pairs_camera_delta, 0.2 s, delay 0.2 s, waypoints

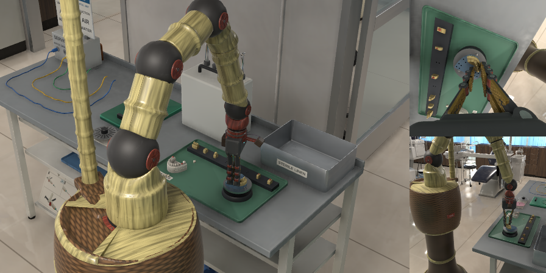R 103 141 2127, -1 84 54, -32 51 -80, 17. Base. Camera 1355, 0 -84 -54

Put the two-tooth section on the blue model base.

position x=+0 y=+2 z=+2 rotation rx=+0.2 ry=+0.4 rz=+0.3 grip=-8 | base forward=+0 left=-1 turn_left=+0.0
